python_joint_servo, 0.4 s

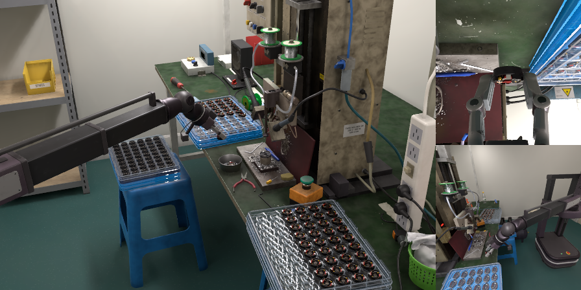R joints 59 218 218 -21 -54 33, 533 -913 74, 6 -66 -75, 100 9 0, 30. Torso joints 471. Camera -968 -486 837, 86 -24 -46, -28 -96 -4
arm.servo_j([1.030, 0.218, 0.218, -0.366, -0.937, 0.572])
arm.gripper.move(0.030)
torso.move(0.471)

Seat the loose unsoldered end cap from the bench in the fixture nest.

arm.servo_j([1.031, 0.219, 0.219, -0.353, -0.951, 0.563])
arm.gripper.move(0.020)
torso.move(0.488)
